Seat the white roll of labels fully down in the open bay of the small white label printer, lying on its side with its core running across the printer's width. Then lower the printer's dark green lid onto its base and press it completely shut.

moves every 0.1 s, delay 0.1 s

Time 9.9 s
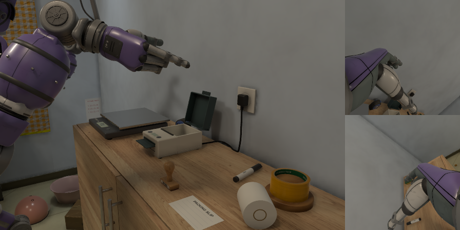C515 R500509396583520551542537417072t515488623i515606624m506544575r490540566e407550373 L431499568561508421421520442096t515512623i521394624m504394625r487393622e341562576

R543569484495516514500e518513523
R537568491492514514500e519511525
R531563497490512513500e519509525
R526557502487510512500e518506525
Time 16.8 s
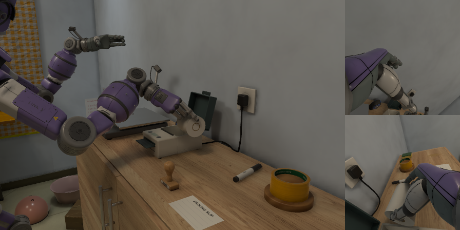C515 R512562482569566530540499408051t516502625i514590626m506545563r490544556e430564435 L431499568560508421421520442096t515512623i521394624m504394625r487393622e341562576

R485500543501494501500e497499525
R486500538500494501500e497498522
R489500530500495500500e498498517
R493500519500497500500t500529498i503472498
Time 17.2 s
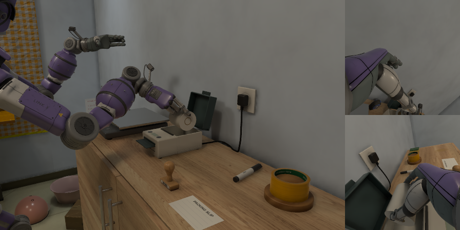C515 R507562499565567535547500412051t516502625i514590626m506545563r490544556e429564446 L431499568560508421421520442096t515512623i521394624m504394625r487393622e341562576

R496500511500498500500
hold
hold
hold
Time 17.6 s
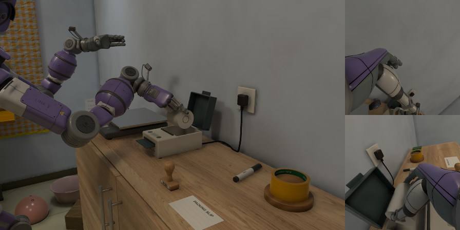C515 R505562504564567537550500414051t514502625i515590626m506545563r490544556e429563449 L431499568560508421421520442096t515512623i521394624m504394625r487393622e341562576

R500502500
R500506500
R499513499
R499519499
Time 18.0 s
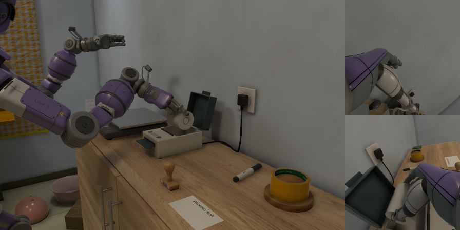C515 R505564504564567538550500414051t514502625i515590626m506545563r490544556e428564449 L431499568560508421421520442096t515512623i521394624m504394625r487393622e341562576

R500523499t503529499
R500523500
R499521500
R499518500
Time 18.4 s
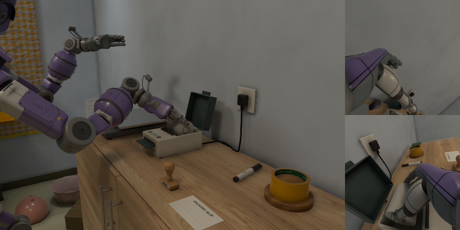C515 R505574504564567537550500413051t514502625i515590626m506545563r490544556e425568448 L431499568560508421421520442096t515512623i521394624m504394625r487393622e341562576

R500512500
R500508499e500500497
R500505499
R500503500
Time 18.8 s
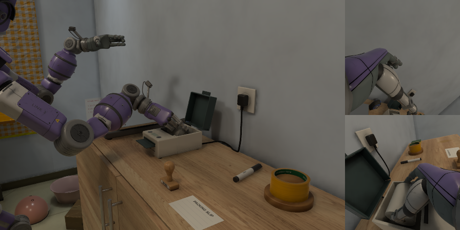C515 R505579504565567537550500413051t514502625i515590626m506545563r490544556e424569447 L431499568561508421421520442096t515512623i521394624m504394625r487393622e341562576

hold
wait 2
R499500500
R499502500
R500503500
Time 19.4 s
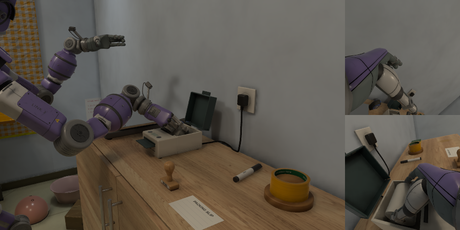C515 R505580504564567537550500413051t515502625i515590626m506545563r490544556e424569447 L431499568560508421421520442096t515512623i521394624m504394625r487393622e341562576

R500499500
hold
hold
hold
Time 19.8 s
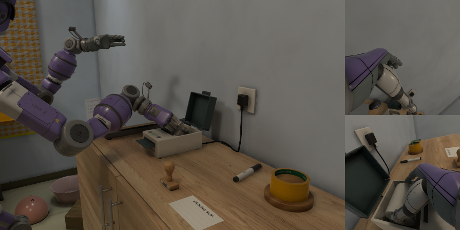C515 R505580504564567537550500413051t515501625i515590626m506545563r490544556e424569447 L431499568560508421421520442096t515512623i521394624m504394625r487393622e341562576

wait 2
R500500500t502527499i501476499
Rt501512501i500489501
Rt500499500i501500500
Ri500501500
Rt500499500i500501500
Rt500499500i500501500
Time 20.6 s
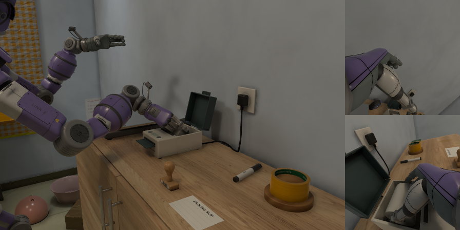C515 R505580504564567538550500413054t515499625i515592626m506545563r490544556e424569447 L431499568560508421421520442096t515512623i521394624m504394625r487393622e341562576

hold
R500498500
R500494500
R500488500
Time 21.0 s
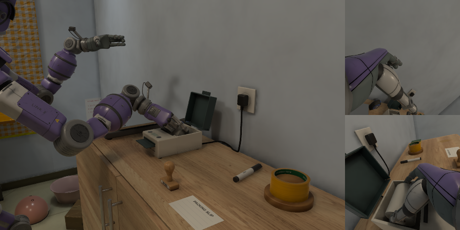C515 R505579504564567537550500413056t515498625i515593626m506545563r490544556e424569447 L431499568560508421421520442096t515512623i521394624m504394625r487393622e341562576

R500483500
R500484500i500502500m500499502r500499502
R500488500t500499500i500503500m500499506r500498506
R500494500i500503500r500497507
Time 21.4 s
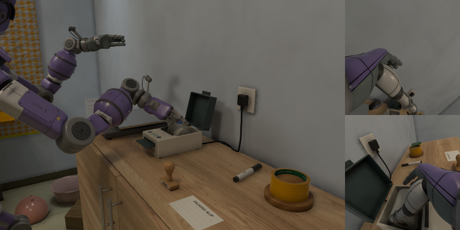C515 R505573504564567538550500414056t515498625i515594626m506544564r490543557e425568447 L431499568560508421421520442096t515512623i521394624m504394625r487393622e341562576

Rt500498500m500500506r500498506
Rm500500506r500499504
Ri500501500r500500503
R500500500m500500503
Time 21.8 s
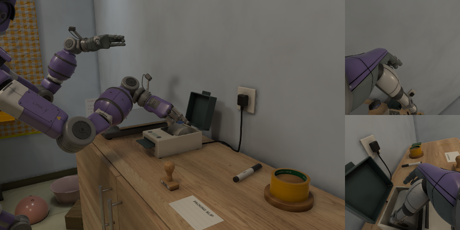C515 R505572504564567538550500414059t514496625i515597626m506544573r490540565e426567448 L431499568560508421421520442096t515512623i521394624m504394625r487393622e341562576

R500499500499499500500t500505500i500495500
R500497500498498500500t500511500i500490500
R500493499496495499500i500491499
R499490499493491499500t500509499i500491499
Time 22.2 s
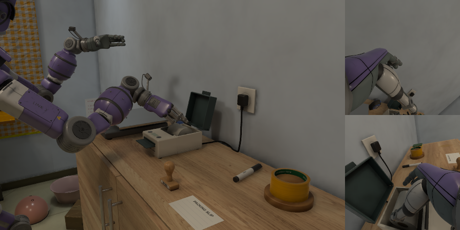C515 R505571504564567538552498415048t515504625i515589626m506544574r490540566e426567447 L431499568560508421421520442096t515512623i521394624m504394625r487393622e341562576

R499487499491488499500t500509500i500490500
R500485499490486499500t500510500i500495500
R500483499489485498500t500503500i500495500e510491482
R499483499489485498500t500502500i500496500e511489482
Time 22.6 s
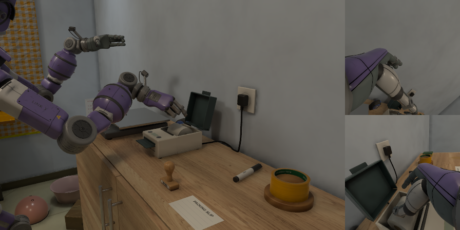C515 R504566504558572539567487427032t515515625i515580625m506544574r490540566e428566443 L431499568560508421421520442096t515512623i521394624m504394625r487393622e341562576

R499484499489486499500t500502500
R500484499489485499500t500501500i500498500
R502483501490485498500
R504484501489485498500t501501500
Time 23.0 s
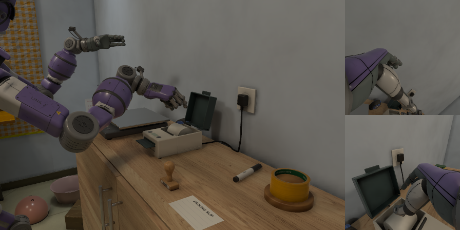C515 R504559503551577539580474446029t515516625i515576625m506544574r490540566e432561436 L431499568560508421421520442096t515512623i521394624m504394625r487393622e341562576

R507485504489486499500
R510486506489485499500
R513487507489485499500t500501500
R514487507489485498500
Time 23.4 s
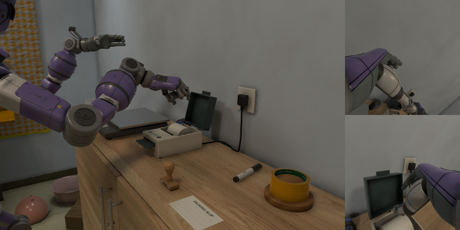C515 R507553505544582536589466470028t515517625i515576625m506544574r490540566e436555432 L431499568560508421421520442096t515512623i521394624m504394625r487393622e341562576

R515487508490486498500
R515487509490486499500
R515487509489485499500
R515488509489485498500
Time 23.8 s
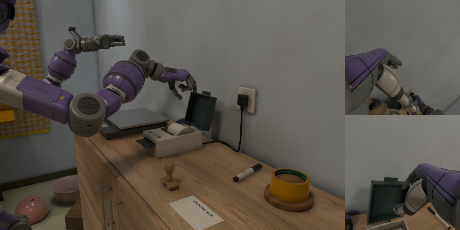C515 R513547509538587532592461495028t515517625i515576625m506544574r490540566e440548433 L431499568561508421421520442096t515512623i521394624m504394625r487393622e341562576

R515491509489485498500
R516493510489485499500
R518495510489485499500
R518498510490486498500
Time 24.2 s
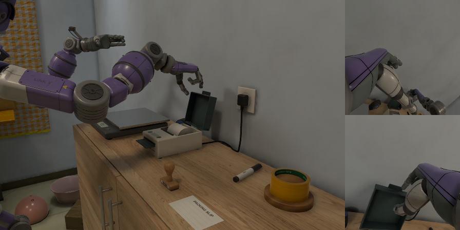C515 R520544513533591525589461522028t515517625i515576625m506544574r490540566e443540436 L431499568561508421421520442096t515512623i521394624m504394625r487393622e341562576

R517501510491487498500
R516505510492489498500
R513509508494492499500
R510514506496495499500
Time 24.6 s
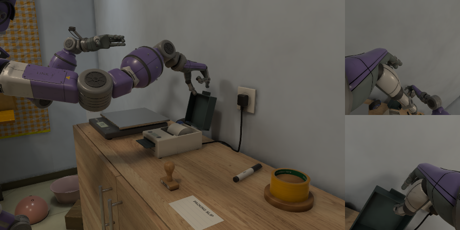C515 R527545517532593519583463542028t515517625i515576625m506544574r490540566e444533442 L431499568561508421421520442096t515512623i521394624m504394625r487393622e341562576

R507517505498497499500
R506518503499499500500
R504514502
R502509501
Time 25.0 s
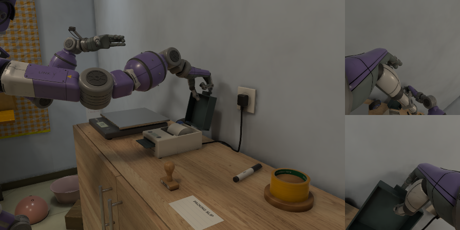C515 R530551518531593518581464547028t515517625i515576625m506544574r490540566e444532447 L431499568561508421421520442096t515512623i521394624m504394625r487393622e341562576

R501504500
hold
hold
R497498499t500499500i500501500e501499493
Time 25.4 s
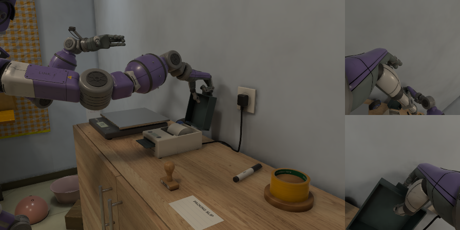C515 R530554518531593518581464546028t515517625i515576625m506544574r490540566e443533447 L431499568561508421421520442096t515512623i521394624m504394625r487393622e341562576

R492496496
R486491492499500501500i500501500
R480489488499500502500t500499500
R475489485499500503500
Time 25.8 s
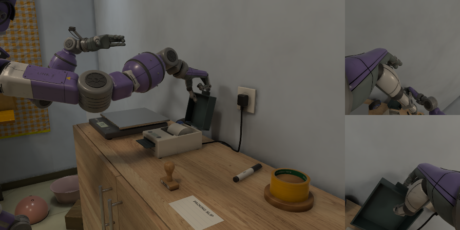C515 R526551516531594517581465547029t515517625i515577625m506544574r490540566e444534443 L431499568560508421421520442096t515512623i521394624m504394625r487393622e341562576

R471490483499500503500
R468492482499500501500
R468496482500500499500
R470503483502500498500
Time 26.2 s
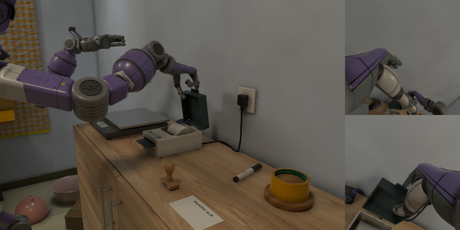C515 R513547509529594516582467547030t515516625i515578625m506544574r490540566e444537431 L431499568560508421421520442096t515512623i521394624m504394625r487393622e341562576

R473509484502500498500
R477515487501500498500e493510473
R480519488e492510476
R482521490501499499500e491511480
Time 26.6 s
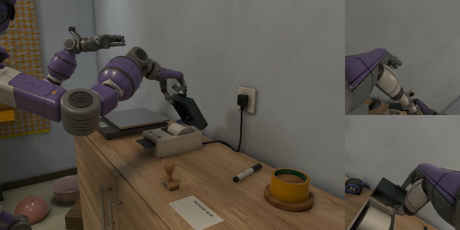C515 R502551503533593518581462546030t515516625i515578625m506544574r490540566e441542419 L431499568560508421421520442096t515512623i521394624m504394625r487393622e341562576

R484521491
R486522492501500499500
R488522493501500498500
R490521494
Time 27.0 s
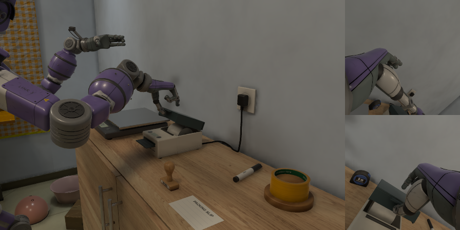C515 R496560499535592520580460545030t515516625i515578625m506544574r490540566e437547411 L431499568560508421421520442096t515512623i521394624m504394625r487393622e341561576

R492519495501500499500
R493516496
R491515495
R488511493500500499500
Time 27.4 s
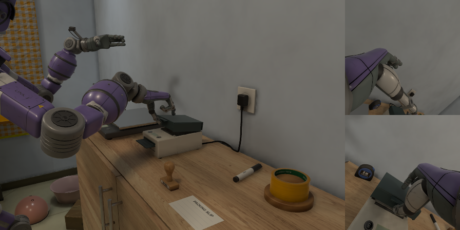C515 R492568497536591521579458545030t515516625i515578625m506544574r490540566e433552406 L431499568560508421421520442096t515512623i521394624m504394625r487393622e341562576

R485510492
R486510492
R489511494
R494511496
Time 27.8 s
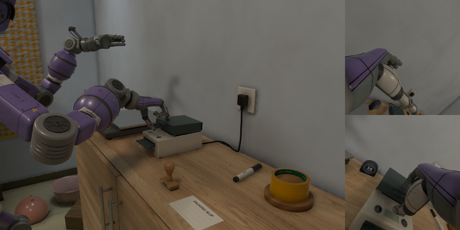C515 R486572494537590521579457545030t515516625i515578625m506544574r490540566e430554401 L431499568560508421421520442096t515512623i521394624m504394625r487393622e341561576

R497512498
R499513499i500495500e499501498
R500514499i501492500
R501515500i501490500
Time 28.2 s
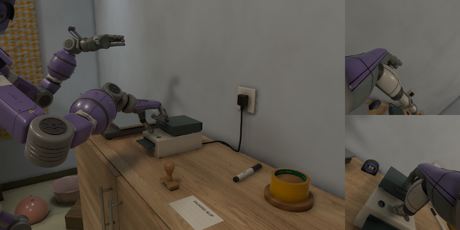C515 R485574493539589522578455544033t515516625i514584625m506544574r490540566e428554399 L431499568560508421421520442096t515512623i521394624m504394625r487393622e341562576

R502515500i501488500
Ri502488500
Ri502487500
Ri502486500
Ri502485499
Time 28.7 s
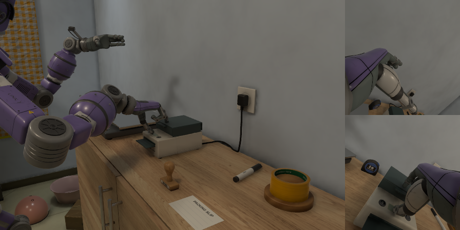C515 R485575493540589523577454544032t515516625i514583625m506544574r490540566e428555399 L431499568561508421421520442096t515512623i521394624m504394625r487393622e341562576

Ri502484499
R501512500i502484499
R501510499i502483499
R500507499i503482499
R498500498499500502500i503482498
R495491497500500500500i502481498
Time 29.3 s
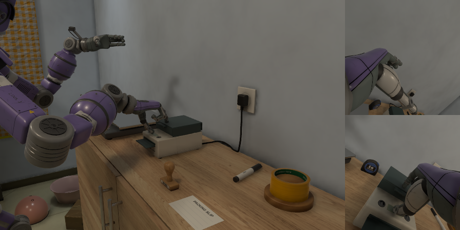C515 R485574493539589522578455544032t515516625i515581626m506544574r490540566e428554399 L431499568560508421421520442096t515512623i521394624m504394625r487393622e341562576

R490479494502500496500i501484497
R488468493504500492500i500499500
R485462491506500489500i499511502
R484461491508500487500i498513502e494490483
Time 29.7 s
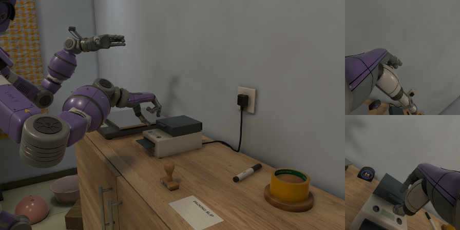C515 R481564491547584526573446542024t515516625i517566624m506544574r490540566e427553395 L431499568560508421421520442096t515512623i521394624m504394625r487393622e341562576

R484465491507500488500
R487470493506500490500i499504500
R491480495504500493500
R495488497502500496500
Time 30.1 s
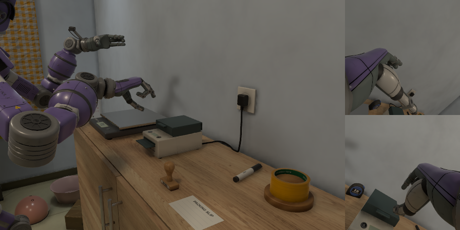C515 R476549488560573534563431536029t515516625i515577626m506544574r490540566e425549389 L431499568560508421421520442096t515512623i521394624m504394625r487393622e341561576

R498495499501500498500
hold
hold
hold
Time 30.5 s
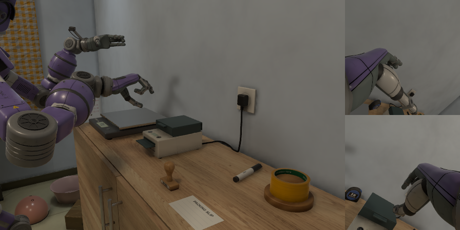C515 R475547487562570535561429535030t515516625i515578626m506544574r490540566e424549388 L431499568560508421421520442096t515512623i521394624m504394625r487393622e341562576

hold
hold
hold
hold
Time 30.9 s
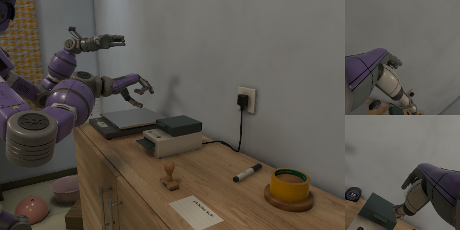C515 R475547487562571535561429535030t515516625i515578626m506544574r490540566e424549388 L431499568560508421421520442096t515512623i521394624m504394625r487393622e341562576

hold
hold
hold
hold
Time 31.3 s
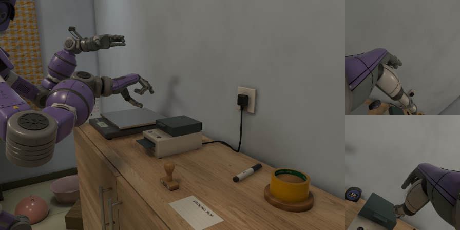C515 R475547487562571535561429535030t515516625i515578626m506544574r490540566e424549388 L431499568560508421421520442096t515512623i521394624m504394625r487393622e341562576

done
